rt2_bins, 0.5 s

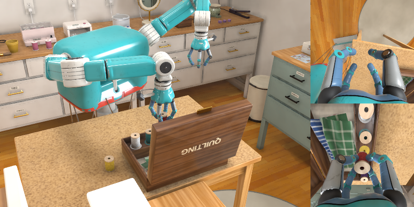R 519 -120 151, 1 0 -100, -42 91 0, 27, tips 0 -20 123, 20 0 122, 0 21 123, -21 0 123. L 364 300 194, 0 0 -100, 82 58 0, 42, tips 0 27 123, 28 0 124, 0 -28 123, -28 0 124. Base. Camera 1206 -867 794, -60 62 -50, 72 70 0

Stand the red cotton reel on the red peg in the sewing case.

0 135 181 106 128 128 128 229 128 128 128 128 128 128 128 128 128 128 128 128 128 128 128 128 128 128 170 128 128 128 128 128 128 128 128 128 128 128 128 128 128 128
